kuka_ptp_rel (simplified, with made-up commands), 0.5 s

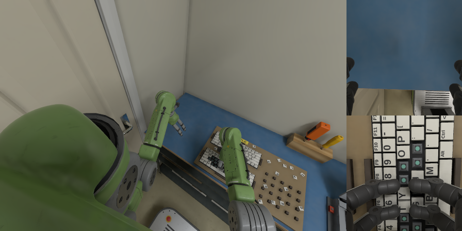R joints -28 5 55 31 128 119 -13, 508 -28 27, 0 -23 -97, -100 0 0, 9, tips 18 -12 130, 18 13 130, -18 14 130, -18 -14 131. L joints 21 -27 81 56 47 -123 113, 489 333 133, 21 0 -98, 0 -100 0, 126, tips 18 74 147, 18 -74 147, -18 -74 147, -18 74 147. Torso joints 793. Base. Camera 97 47 787, 53 38 -76, 58 -81 0

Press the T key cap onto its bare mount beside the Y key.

R: PTP_REL {A1 0.15, A2 0.51, A3 -1.88, A4 0.19, A5 0.99, A6 -1.75, A7 1.06}
R: GRIP(1.6)
R: SET_thumb({thumb_x 0.0, thumb_y 1.5, thumb_z -1.4})
R: SET_index({index_x 0.0, index_y -3.8, index_z -2.3})
R: SET_middle({middle_x 0.0, middle_y -4.4, middle_z -2.2})
R: SET_ring({ring_x 0.0, ring_y 4.4, ring_z -2.3})
L: PTP_REL {A1 -0.02, A2 0.09, A3 -0.05, A4 -0.07, A5 -0.02, A6 0.02, A7 0.00}
